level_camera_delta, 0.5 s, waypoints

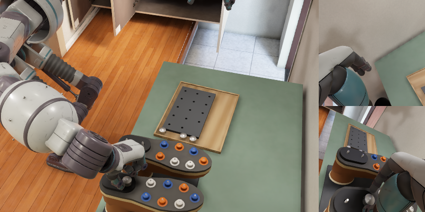R -86 852 620, 1 100 0, 68 -1 73, 16, tips 21 32 153, 23 83 155, 9 54 92. L 187 706 1304, 0 100 0, -97 0 26, 119, tips 22 14 152, 30 -130 154, 6 -130 154. Base. Camera 1052, 0 69 73, 100 0 0

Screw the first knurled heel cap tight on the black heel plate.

R499504502499429501494t500502500i500494500m500500500 L500500500500500500500 B500500500
